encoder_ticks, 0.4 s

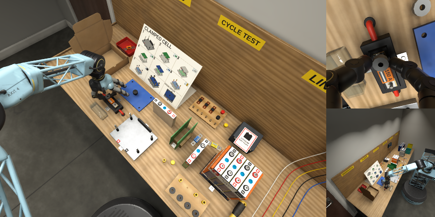R joints 21 56 -37 83 38 54 45, 629 -528 842, 0 1 -100, -39 -92 0, 25, tips 0 -25 175, 30 108 169, 0 23 178, -30 106 171. Torso joints 470. Base. Camera 71 -358 1712, 29 -35 -89, -71 -70 4
2281,2683,1630,2991,2478,2665,2561,25,0,-25,175,30,108,169,0,23,178,-30,106,171,470,0,0,2048

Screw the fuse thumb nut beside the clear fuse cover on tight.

2328,2659,1708,2989,2398,2646,2226,30,0,-28,176,30,113,166,0,26,178,-30,111,168,469,0,0,2048
